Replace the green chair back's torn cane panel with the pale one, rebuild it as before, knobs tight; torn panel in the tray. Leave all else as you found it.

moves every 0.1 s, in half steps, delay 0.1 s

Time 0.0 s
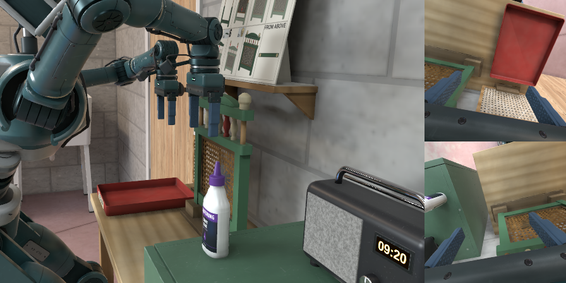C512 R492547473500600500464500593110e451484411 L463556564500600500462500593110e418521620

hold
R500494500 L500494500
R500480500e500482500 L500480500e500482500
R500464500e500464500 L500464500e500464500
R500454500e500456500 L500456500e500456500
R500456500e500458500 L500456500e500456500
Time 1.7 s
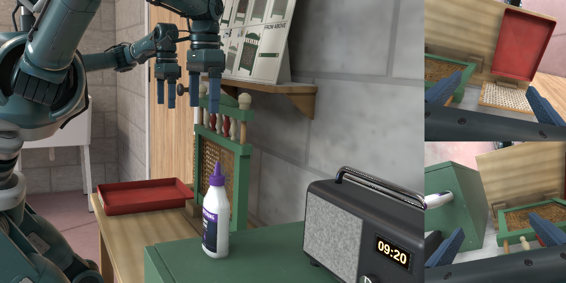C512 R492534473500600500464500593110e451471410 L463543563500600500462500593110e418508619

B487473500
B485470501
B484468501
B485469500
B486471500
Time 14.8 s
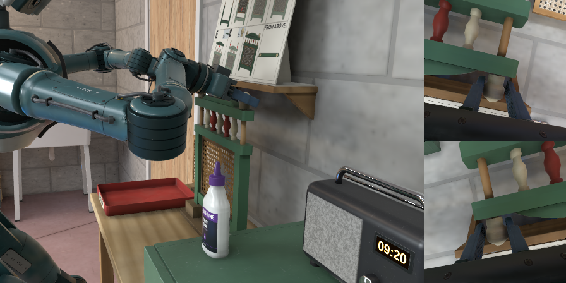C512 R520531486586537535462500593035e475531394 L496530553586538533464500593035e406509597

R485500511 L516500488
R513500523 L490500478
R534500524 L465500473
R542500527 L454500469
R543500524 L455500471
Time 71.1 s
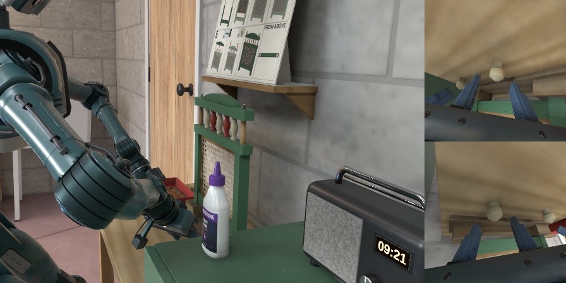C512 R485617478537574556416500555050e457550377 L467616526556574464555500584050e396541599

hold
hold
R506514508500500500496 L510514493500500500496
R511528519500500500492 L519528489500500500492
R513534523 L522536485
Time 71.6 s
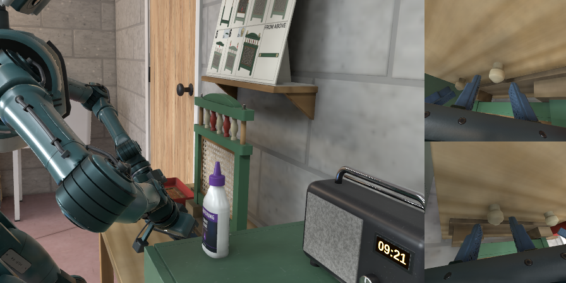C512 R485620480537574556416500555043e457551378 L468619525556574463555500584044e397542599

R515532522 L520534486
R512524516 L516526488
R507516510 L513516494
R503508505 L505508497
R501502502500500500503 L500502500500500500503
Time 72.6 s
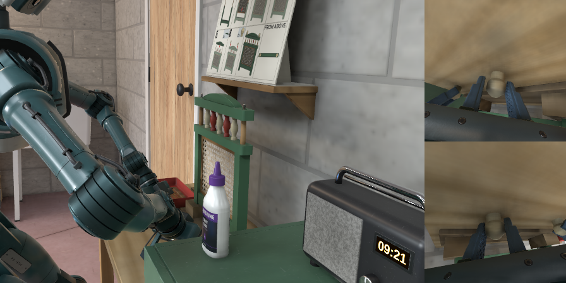C512 R488626484537574556416500555030e459557385 L473626523556574463555500584031e401547594

hold
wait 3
R500478500 L500474500
R500454500 L500446500
R502434499 L501424502500498500500
R500422500 L500410504500494500500
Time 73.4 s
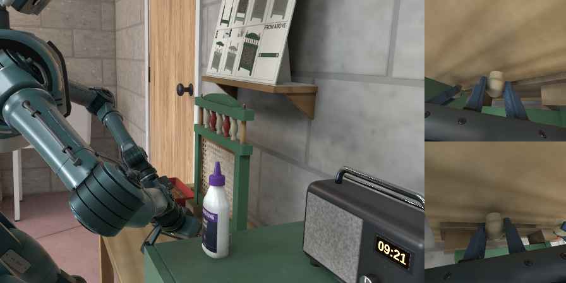C512 R489621484537574556416500555029e460554383 L473620523556574464555500584029e401544595

R502414499500502500500 L503402510500486500500
R505410497500506500500 L504402513500478500500
R509410496500508500500 L504410518501470502500
R511410495500510500500 L503416521501466502500
R513410494500512500500 L504418522500464500500
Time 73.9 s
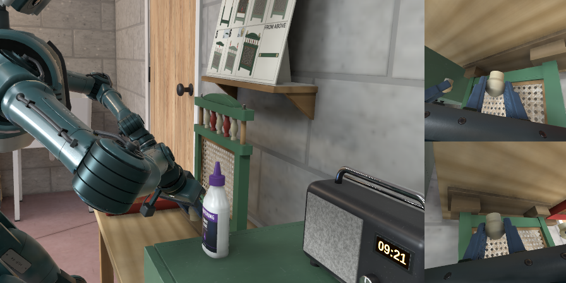C512 R490598484539574554419500558029e462544380 L473594526561575473540500592029e399532600

R514410493500512500500 L504418522500464500500
R515410495500512500500 L504418522502464499500
R513410496500512500500 L504418522502464499500
R513410494500512500500 L504418522500464500500
R513410494500512500500 L502418523500464500500
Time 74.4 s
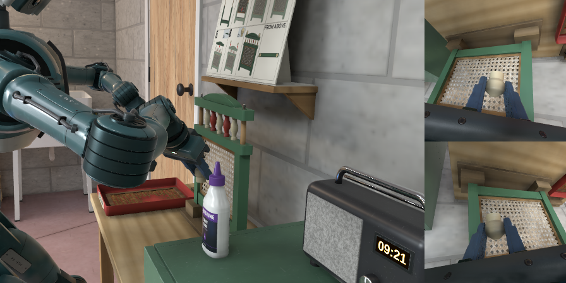C512 R493573482545574549426500567029e466536379 L474571532567574496506500600029e402523600

R513410496500510500500 L501418521503464501500
R513408496500510500500 L502418523503464501500
R514408493500512500500e518458520 L504418522500464500500
R514410493500512500500 L502418523500464500500
R518412496500512500500 L500418524500464500500
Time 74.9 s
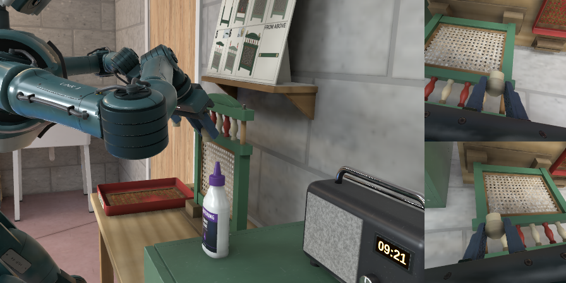C512 R497547480550574544434500575029e470526383 L474548538564574519472500596029e408511596

R523414498500512500500 L505418524502464499500
R542430509500508500500 L523426529502466499500e517450474
R560452518 L544438532500470500500e511442472
R564476523 L560464533500480500500e509460478
R557492522501498497500 L565486529500492500500
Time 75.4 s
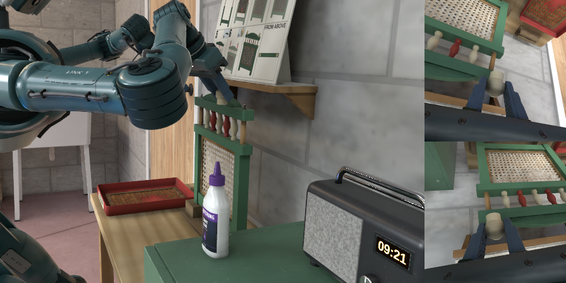C512 R507527481553575540440500580029e475518391 L479527546555575538442500582029e412497589

R542498518 L552498520502498499500
R527500509500498500500 L535500512502498499500
R512500503 L516502506
hold
hold
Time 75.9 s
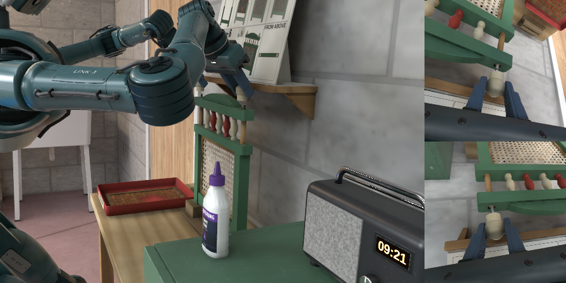C512 R517526485552575541439500579029e477518396 L490525551552575541438500579029e415496586

hold
R504504503 L505502502
R507506505 L508504503
R507508505500502500500 L506506504500504500500
R505508502500504500500 L504508503499508498500
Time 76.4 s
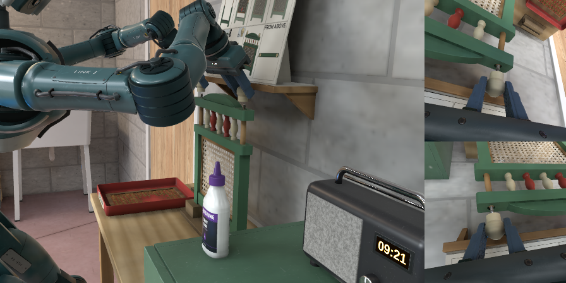C512 R517527486553575541439500579029e478518396 L491526551552574541439500579029e415496586

R503508501500510500500 L502508499499514498500
R502508499500518500500 L501508497500520500500
R502508499499524498500 L500508500500526500500
R502508499499530498500 L500508500498532501500
R502508499500534500500 L502508499498534501500
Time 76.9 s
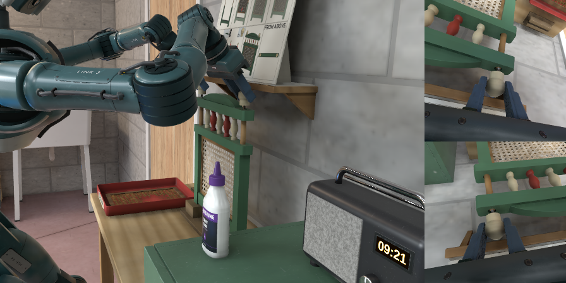C512 R518529486558574534449500586029e479518399 L492528551559574533452500588029e412498590

R501508497500536500500 L501504497500532500500
R499504498500536500500 L501502497500532500500
R500502500500534500500 L503500496500532500500
R500502500500526500500 L503500496500526500500
R500502500501520502500 L502500495500520500500
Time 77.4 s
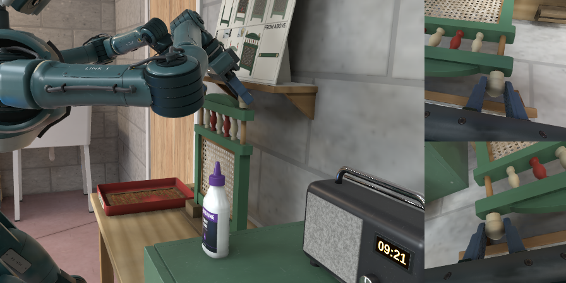C512 R519530485566574513481500598029e482516408 L492529551566574513481500598029e405503597

hold
R499502503500502500500
hold
hold
R499502503501498502515 L501500497500502500515
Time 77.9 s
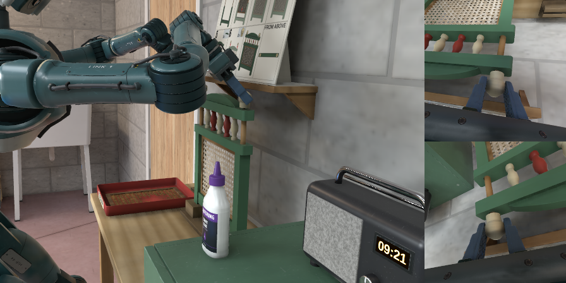C512 R519530485567574506490500600029e482515411 L492529551566574507489500599029e403504598

R499502503501498502507 L501500497500502500507
R500502500500500500500
hold
hold
hold
R503500501500496496500 L502502499502496495500
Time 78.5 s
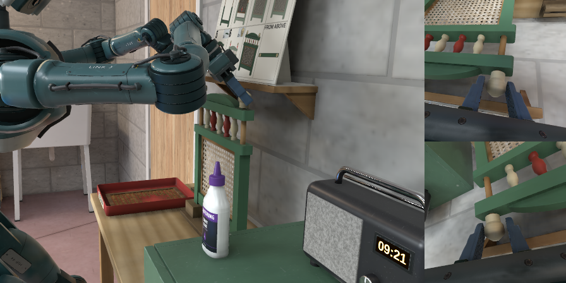C512 R518531485567574507490500600036e482516411 L492529551566574506490500600036e403504598

R505500502503492488500 L504502500504490485500
R508502503506488480500 L507502501506486480500
R508502503508484474500 L508500503506484475500
R508502503507482472503 L508502503505484473503
R508500503505484473500 L508502503505484473500
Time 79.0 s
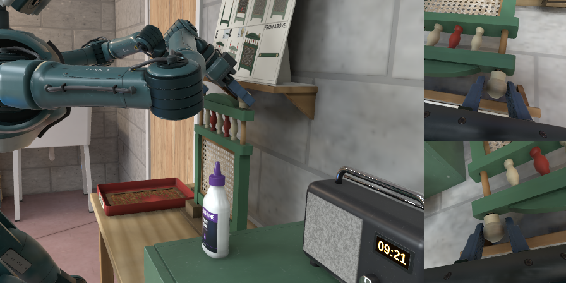C512 R520531486576564515481498598036e481518406 L494529551575564516481498598036e403505598

R508500503505484473496 L508500503508484474496
R506500504508482474500 L507500501508484474500
R504500505507484477500 L505500502504486476500
R504500503505490482505 L504502500502490481500
R503502505504494489500 L505502496503494488500
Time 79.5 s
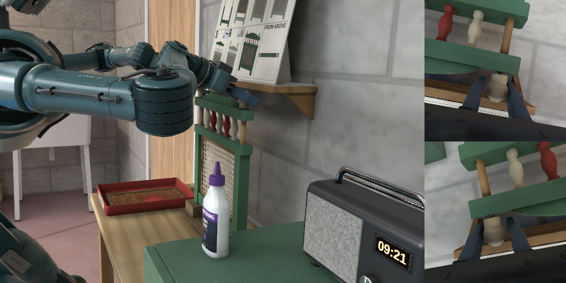C512 R522531487585542531466499594039e478523396 L495529552585542531466499594035e406509597

R498500510502496495500 L506502488
R486500507499498498514 L517502490500500500503
R466500499 L534502497498502501497
R466500485501500502492 L533502509
R487504473 L513502514
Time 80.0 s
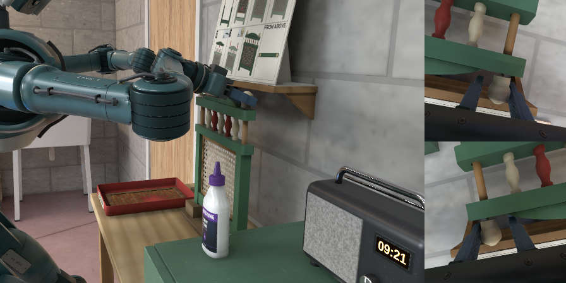C512 R519530488586537534463501593049e477524395 L499529553586537536461500592037e409510595

R511504481 L490502511
R536500501 L469500499
R549498510 L457500489
R554498510 L452500488
R540498514 L465500483
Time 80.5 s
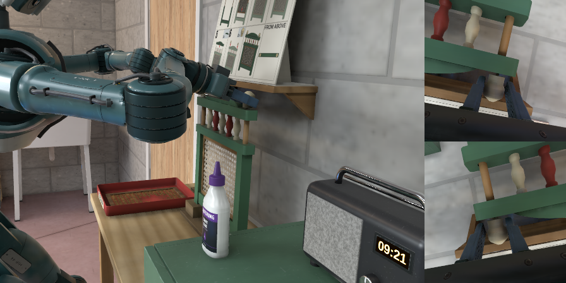C512 R522531487585538536462500592035e476524393 L495529553587537534463501593034e406510597

R518498520 L489500477501498502500
R490500516 L515500480
R467500500 L535500499
R450500493 L549500505
R445500491 L555500505
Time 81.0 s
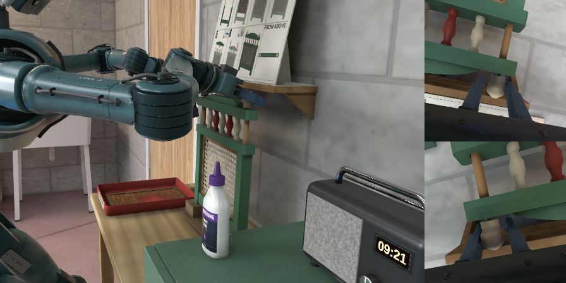C512 R525531489586538533464500593036e477524396 L493529551585538537460500592036e408510595

R456502488 L538500506
R482502482 L514498511
R509502487 L491498509
R533500500 L469500499
R549500510 L456500488
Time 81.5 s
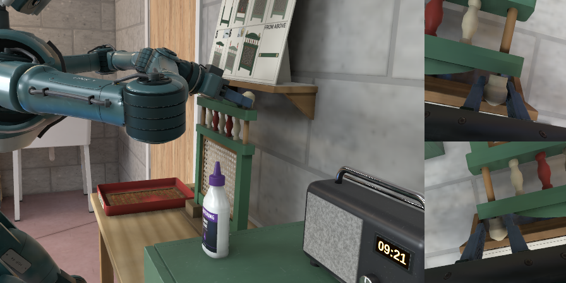C512 R518531485586538535462500593035e475524392 L499529555586538535463500593034e408510596

R554498512 L454500487
R540498514 L465500483
R516498519 L489500477
R489500514 L515500480
R467500500 L535500499
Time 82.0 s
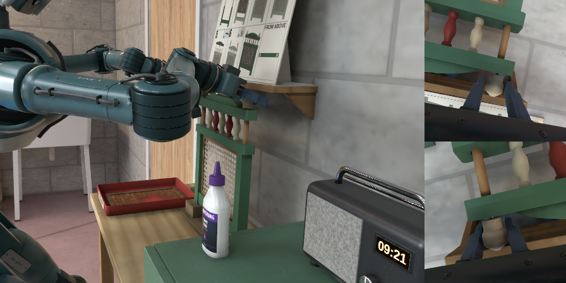C512 R527531489586538534463500593034e478524397 L491529550586537535463500593034e407510596

R450500493 L549500505
R445502491 L555502505
R458502487 L541500507
R482502482 L517500512
R509502487 L491498509
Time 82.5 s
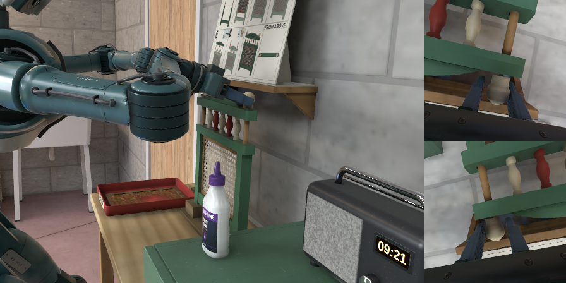C512 R518531486587537533464500593035e476524393 L500530554585538536461499592035e409510595

R533500500 L468500498
R549500510 L456500488
R554500512 L452500488
R540500514 L465500483
R516498519 L489500477e515490489
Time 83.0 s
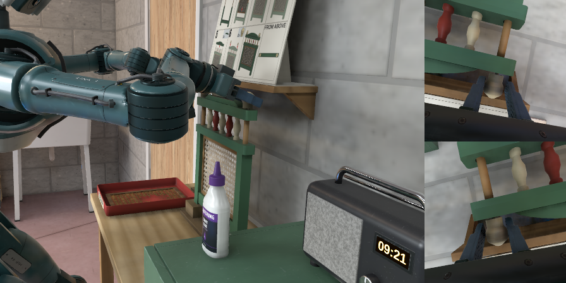C512 R525531488585538535462500592035e476524394 L492529552586537534463500593034e406510597

R490500516 L516500481
R467500500 L535502499
R450500493 L549500505
R445502491 L555500505
R456502488 L541500507
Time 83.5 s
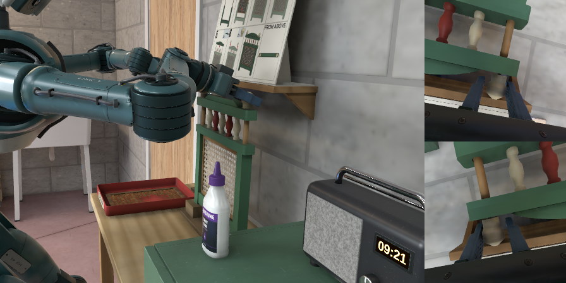C512 R522531488587538533464500593036e477524395 L496529552585538537460499592036e409509595

R481502483 L516498510
R509502487 L491498509
R535500499 L469500499
R549500510 L456500488
R554500512 L452500488
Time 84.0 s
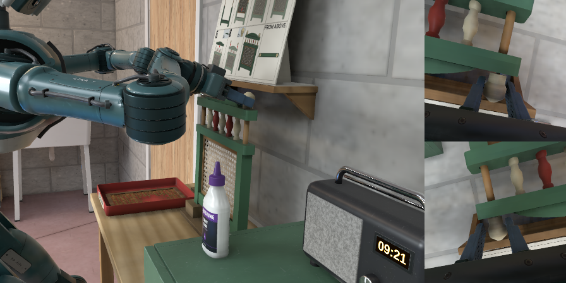C512 R520531485586538535462500592035e476524392 L498529554586537534463500593034e407510596

R540500514 L465500483
R516498519 L489500477
R489500514 L515500480
R467500500 L535500499
R462500494 L538500504
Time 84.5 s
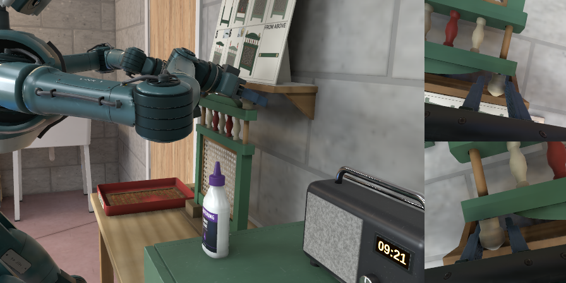C512 R527531489586538533464500593035e478525397 L492529550585538536461500592036e408509596

R479500492 L522500505
R491500495 L506500499
R496500497 L502500499
hold
R502502499
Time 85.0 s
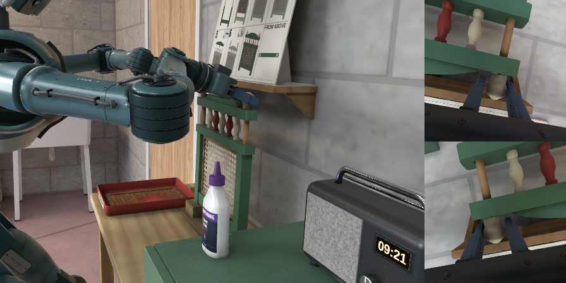C512 R522531487586538534463500593034e477524395 L496529552586538535462500593034e408509596

hold
R499500503 L504500494
R495500509 L506500488
R486500507 L517500490
R466500499 L536500496
R464500489 L536500505
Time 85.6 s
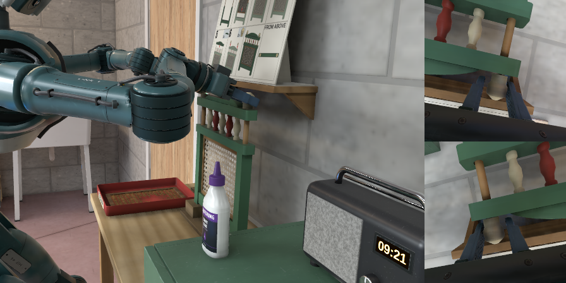C512 R521531487586538533464500593036e477525395 L497529552585538536461500592036e409509595

R482500482 L514498511
R509500487 L488498508
R533500500 L468500498
R549500510 L457502489
R554500512 L454502487
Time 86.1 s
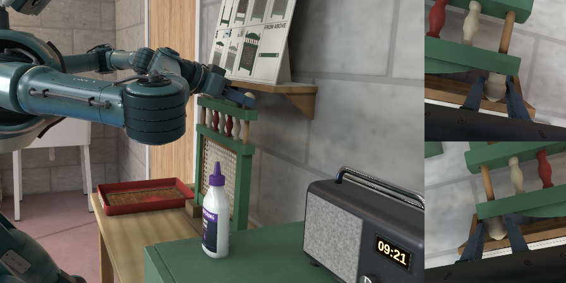C512 R520531485586538535462500592035e476524392 L497529554586537534463500593034e407510596

R540500514 L465500483
R516498519 L489500477
R490500516 L516500481
R467500500 L535500499
R450500493 L549500505
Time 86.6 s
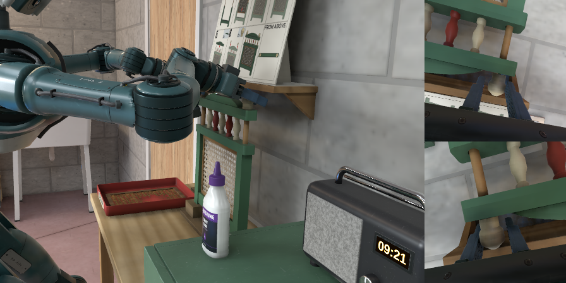C512 R527531489586538533464500593035e478525397 L492529550586538536461500592035e408509596

R445502491 L556500506
R456502488 L541500507
R481502483 L516498510
R509500487 L491498509
R533500500 L469500499
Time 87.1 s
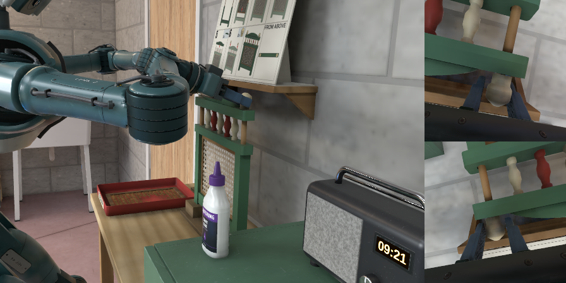C512 R517531485586538534463500593034e476525392 L501529554586538535462500593034e409510595

R546500509 L456500488
R554500510 L451500486
R543500515 L465500483
R520500519 L491502477
R493502517 L517502481
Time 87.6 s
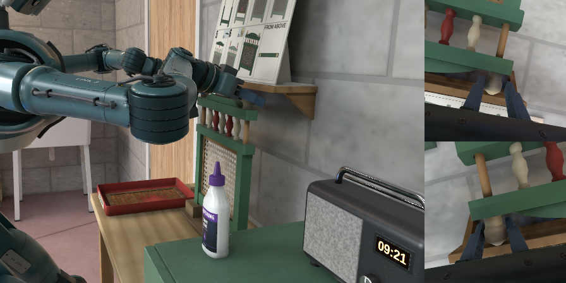C512 R526531488586538535462500593034e477525395 L491529551586537534463500593034e406510597

R467500500e501492502 L535502499
R458500496500492500500 L535500503498498501500
R473500500499482503500 L521500501497490504500
R487502502498474505500 L507498501497480504500
R492500502498468505500 L502498504498474501500
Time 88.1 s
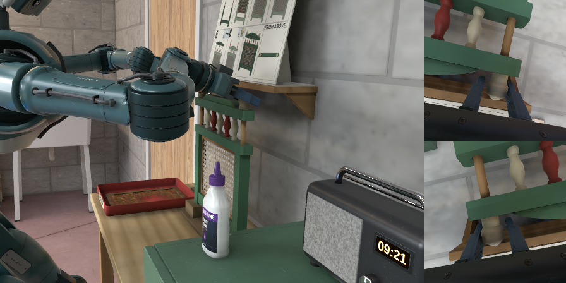C512 R522531488584538538458501591035e476524393 L495530552583539540456500590035e410509594

R495500503499468503505 L497498504498472501504e532482469
R496500502501468502500 L497500504498470501500e533470462
R496500502501472502500 L497500504500472500500e529472464
R496500502500478500497 L498500505500478500497e520478473
R497498504500486500500 L498500505500486500500
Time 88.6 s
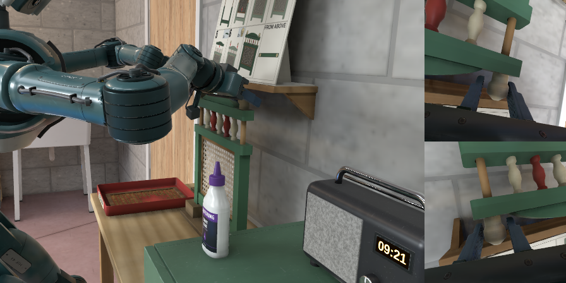C512 R521531489569541560434500575039e470522383 L495529553569541560434500575038e419504585

hold
hold
L500500500
R500500500500500500461 L500500500500500500465
hold
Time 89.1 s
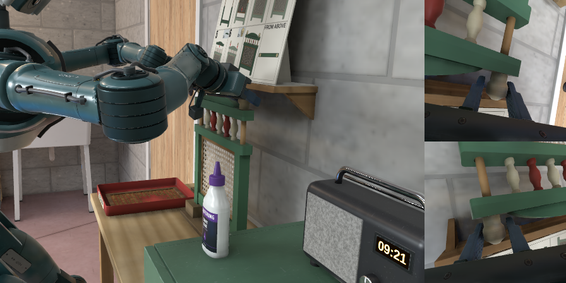C512 R521531489565541564430500571036e469522381 L495529554565541564430500571035e421502583

hold
hold
R500502500500506500500 L503500496500506500500e495490503
R502502499500518500500 L504500494500518500500e480476514
R503502496500528500500 L505500493500528500500
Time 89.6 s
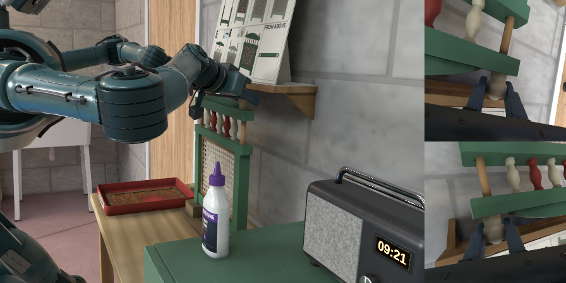C512 R521531489566541563431500572030e470522382 L494529554566541564430500572029e420502583

R505502496500532500500 L505500491500534500500
R505502496500534500500 L506500490500536500500
R505502496500536500500 L506500490500538500500
R504502494500536500500 L506500488500538500500
R502502495500538500500 L503500488500538500500
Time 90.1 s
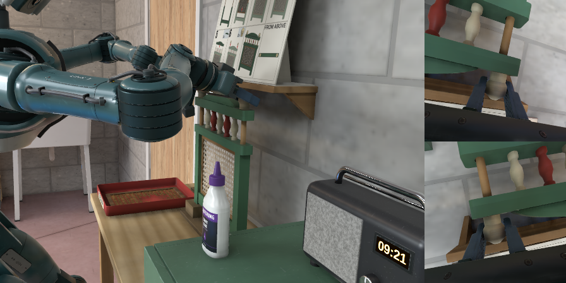C512 R522531488581541542453500589030e475523390 L495529553581541543453500588029e410500592

R502502495500538500500 L502500486500538500500
R502502495501538502500 L502500486500538500500
R502502495501534502500 L502500486500536500500
R501502497500528500500e514480544 L502500486500530500500
R501502497500518500500 L502500486499522498500
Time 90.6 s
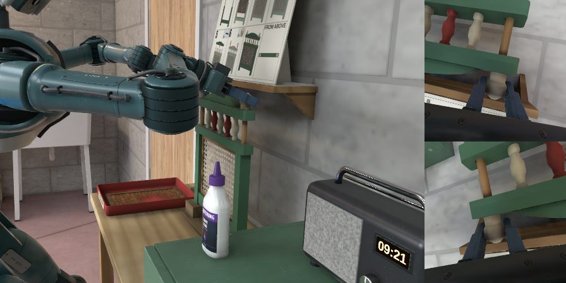C512 R522531486590541515483500599029e480522404 L496529552590541516482500598029e399503600

hold
L501500488
hold
hold
R499502498500512500500e507482519 L503500488498514501500
